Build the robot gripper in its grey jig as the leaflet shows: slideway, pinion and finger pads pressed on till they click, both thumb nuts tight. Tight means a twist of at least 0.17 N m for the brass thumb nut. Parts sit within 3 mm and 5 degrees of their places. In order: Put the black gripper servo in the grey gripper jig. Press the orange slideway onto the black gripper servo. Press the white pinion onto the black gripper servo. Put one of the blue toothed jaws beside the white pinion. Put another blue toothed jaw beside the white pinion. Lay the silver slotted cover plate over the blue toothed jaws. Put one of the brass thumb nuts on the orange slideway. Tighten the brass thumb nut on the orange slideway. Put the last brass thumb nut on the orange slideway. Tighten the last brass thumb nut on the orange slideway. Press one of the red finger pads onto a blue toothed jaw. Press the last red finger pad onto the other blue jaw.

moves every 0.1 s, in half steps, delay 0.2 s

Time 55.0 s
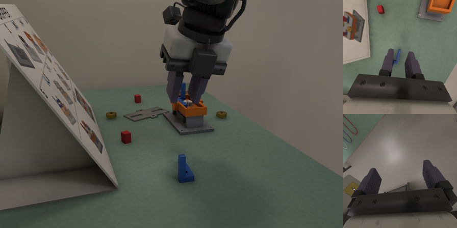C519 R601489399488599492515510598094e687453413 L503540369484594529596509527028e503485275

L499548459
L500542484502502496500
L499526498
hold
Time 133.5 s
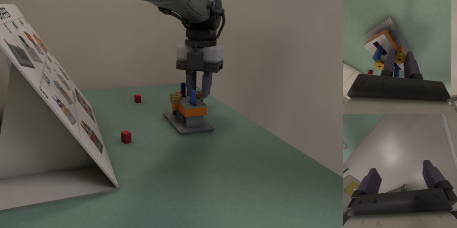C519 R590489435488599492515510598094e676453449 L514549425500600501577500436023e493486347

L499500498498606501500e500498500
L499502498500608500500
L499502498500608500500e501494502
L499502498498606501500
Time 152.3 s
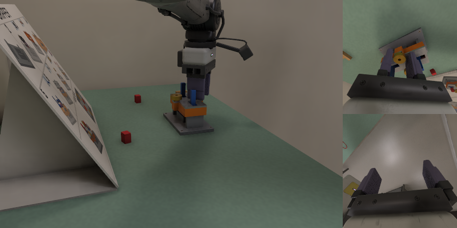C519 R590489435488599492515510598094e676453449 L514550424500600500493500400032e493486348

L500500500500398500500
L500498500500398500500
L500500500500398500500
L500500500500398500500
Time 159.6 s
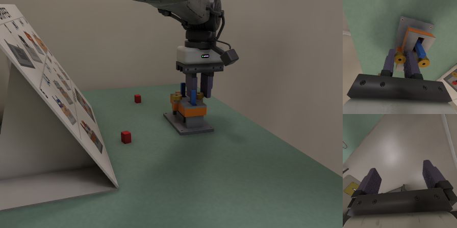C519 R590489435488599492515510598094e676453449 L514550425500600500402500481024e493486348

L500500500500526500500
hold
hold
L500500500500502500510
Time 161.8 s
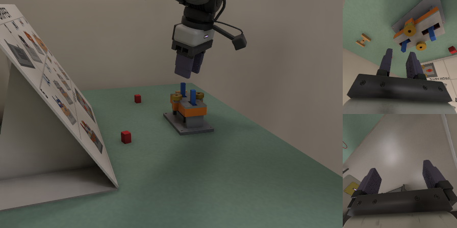C519 R590489435488599492515510598094e676453449 L506537433482595525465517408033e492483343

L482496517518426483500
L482496517517428481500
L481496518517428481500
L481498518516426479500e504496514
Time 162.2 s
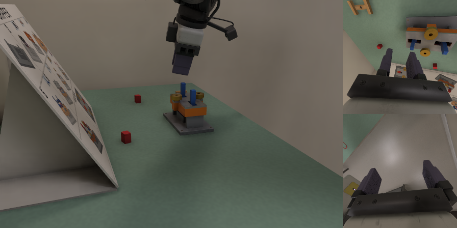C519 R590489435488599492515510598094e676453449 L502536437480594527522531407033e492484345

L481498518517428478500
L480498521517428478500
L478502522516428476500
L478502522515428475500
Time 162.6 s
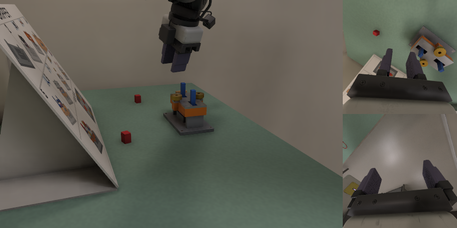C519 R590489435488599492515510598094e676453449 L498535441480594528566533433033e493485348

L476502523516428476500
L474502527518428475500
L472506528520430474500
L466510534520430474500e505508520
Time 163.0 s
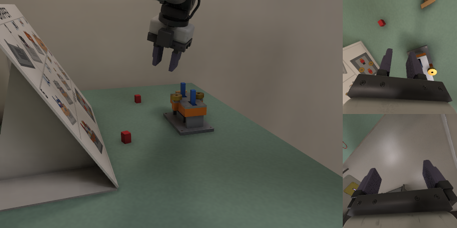C519 R590489435488599492515510598094e676453449 L492536447483594529597521491033e494487352

L459516540521434476500e509508527
L446530555516454484500
L439548562507478491500
L449562551503492498500
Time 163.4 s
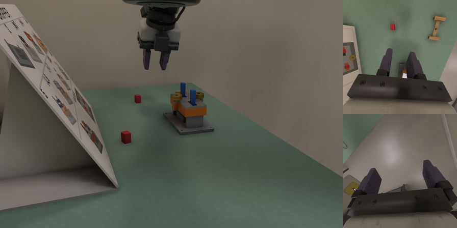C519 R590489435488599492515510598094e676453449 L484539454484592535594503535033e496490359

L466568534
L483560515
L495546503
L497524499
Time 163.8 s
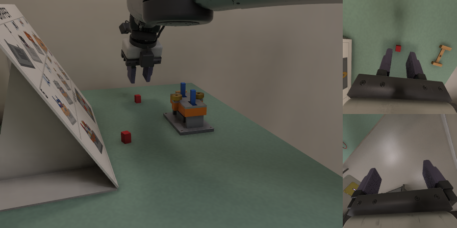C519 R590489435488599492515510598094e676453449 L475552464484592535591500541033e502497369

hold
hold
hold
L501514502499498498500
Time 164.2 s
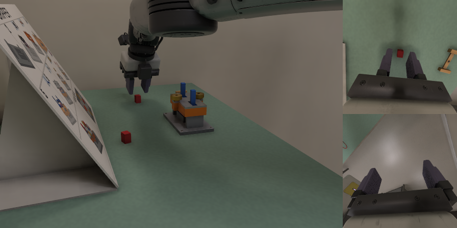C519 R590489435488599492515510598094e676453449 L474557464484592536591501540033e502498370

L502528503499496498500
L504532502500496500500
L502526499
L499516498
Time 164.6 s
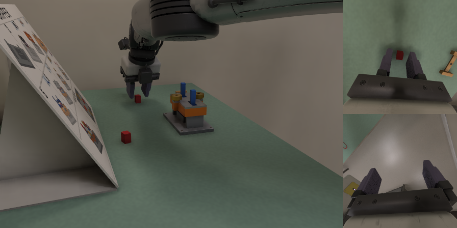C519 R590489435488599492515510598094e676453449 L475561464484592535591500543033e503501371

hold
hold
hold
hold
L500500500500500500467
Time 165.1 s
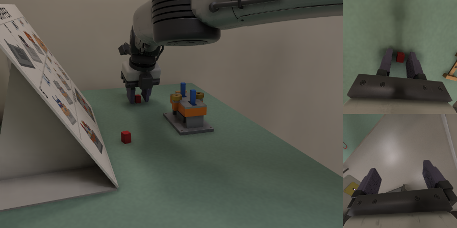C519 R590489435488599492515510598094e676453449 L474563464483592535590500543033e503502371

hold
hold
hold
hold
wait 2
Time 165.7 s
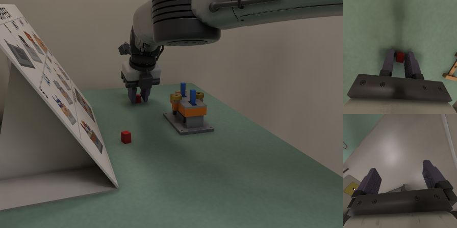C519 R590489435488599492515510598094e676453449 L474563464483592535590500543014e503502371

hold
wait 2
L500492500
L502482499
L502458496500496500500
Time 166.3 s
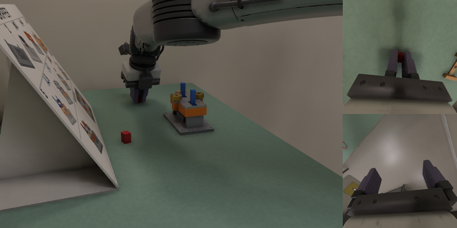C519 R590489435488599492515510598094e676453449 L475562464483592535590500543014e503501371

L506438490499488498500
L517422478495472496500
L533416465496456493500
L546428452498442489500
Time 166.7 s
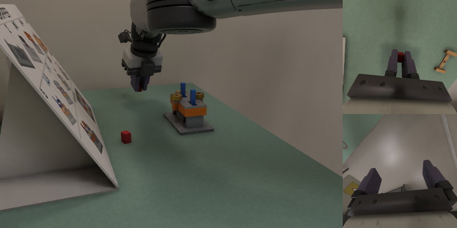C519 R590489435488599492515510598094e676453449 L478548461480593531583499556014e500495367

L553444444504434486500e478466455
L556460441507430484500e483472455
L557472443507428484500
L556482441503428489500
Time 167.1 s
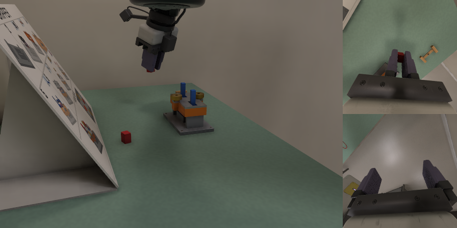C519 R590489435488599492515510598094e676453449 L489536449476594524545489589014e496487357

L554490442497428495500
L551498445489432502500
L545504450483438507500
L534512459481450511500
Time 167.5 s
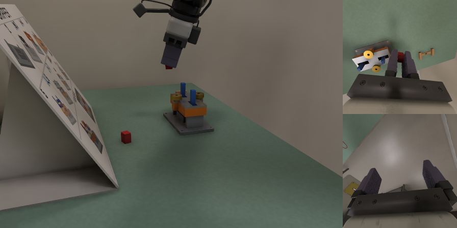C519 R590489435488599492515510598094e676453449 L501534436469595506495492600014e495486354

L526518469484462512500
L515524482491478508500
L506526494
L499518498
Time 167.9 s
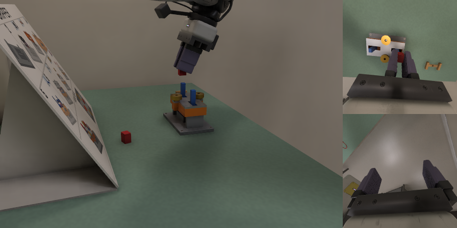C519 R590489435488599492515510598094e676453449 L505538431463592489471500596014e496487359

hold
L500500500
hold
hold
L500502500
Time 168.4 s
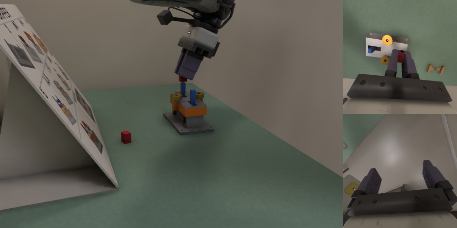C519 R590489435488599492515510598094e676453449 L505540431463592489472500596014e496488359

L500506500497498499500
L500510500
L501510502500500500500
L500510500
L502512499e499496503
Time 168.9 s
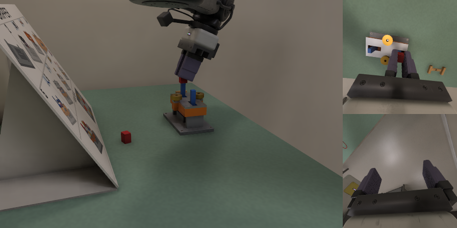C519 R590489435488599492515510598094e676453449 L505541431463592488471501596014e497488359

L500512500
L500510500
L500512500
L500510500
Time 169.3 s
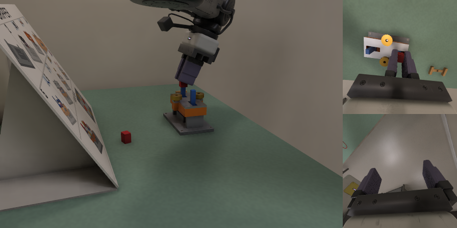C519 R590489435488599492515510598094e676453449 L505544431463592488471501596014e497488360

L500506500
hold
hold
L502510499
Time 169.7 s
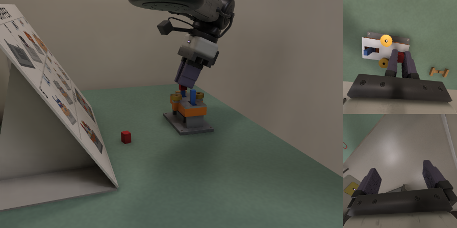C519 R590489435488599492515510598094e676453449 L505545431463592488471500596014e497489360

L502516496
L503522494
L505528492
L505528492
L505526492
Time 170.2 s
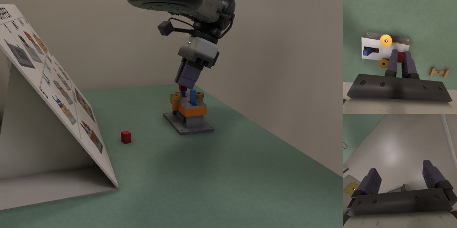C519 R589489435488599492515510598094e676453449 L505545431462592489471500596014e497489360

L502516496
L501504497
L499502498
L500502500
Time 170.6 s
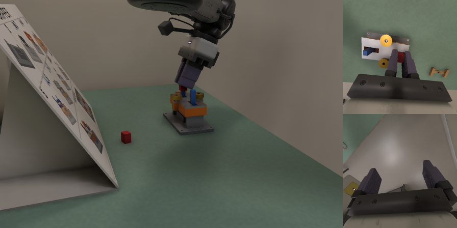C519 R590489435488599492515510598094e676453449 L505545431463592489471500596014e497489360

hold
hold
L500502500500500500511
hold
hold
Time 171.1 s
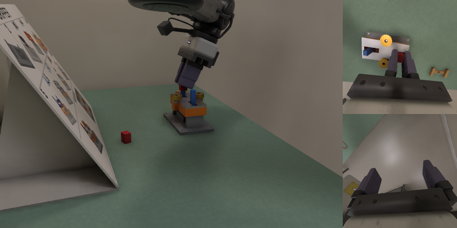C519 R590489435488599492515510598094e676453449 L505545431463592488471500596014e497489360

hold
hold
hold
hold
hold
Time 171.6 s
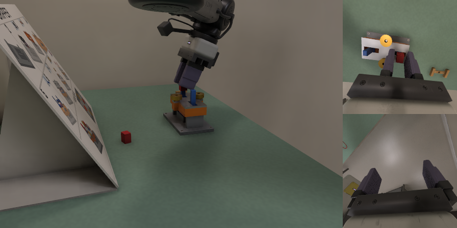C519 R590489435488599492515510598094e676453449 L505545431463592488471500596025e497489360

L500474500500500500509
L497452495503500498500
L476456475520496491500
L453470451536490486500
L436488431537486488500
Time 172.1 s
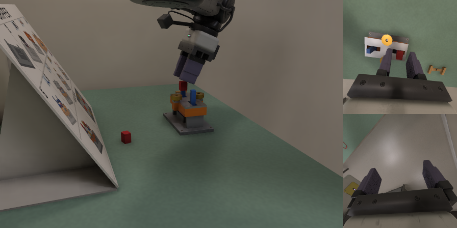C519 R590489435488599492515510598094e676453449 L505539430465593491471498596034e495487354

L431502422529482490500
L431516422510478494500
L431526422490478499500
L435540425474478504500
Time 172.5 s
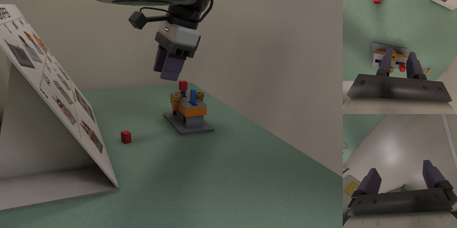C519 R590489434488599492515510598094e676453449 L489538412472596509456479588034e490488328

L445550430467478503500
L461558449470482501500e500508507
L475560469479488501500e500506512
L488552484488494500500
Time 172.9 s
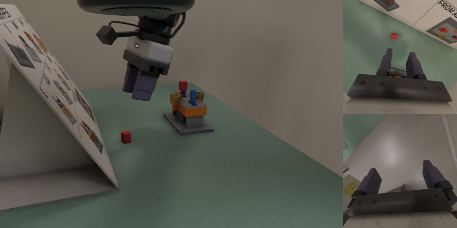C519 R590489435488599492515510598094e676453449 L477548398472595485443496582034e490490324

L497540495
L500522500
L500506500
hold
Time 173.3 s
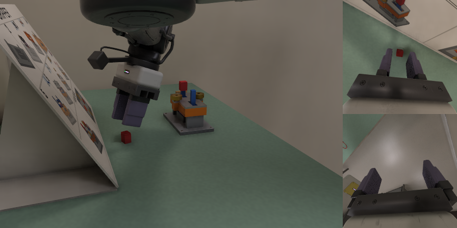C519 R590489435488599492515510598094e676453449 L475557395472594479441501581034e490492326

hold
L500512500
L501526502500498500500
L501532502
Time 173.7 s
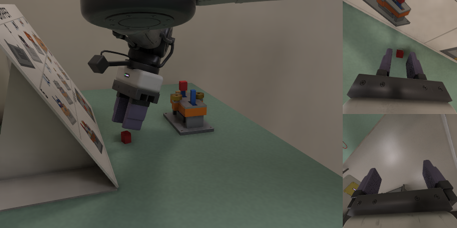C519 R590489435488599492515510598094e676453449 L475558395472594479441500581034e490492326

L500526500501498502500
L500516500
hold
L500500500
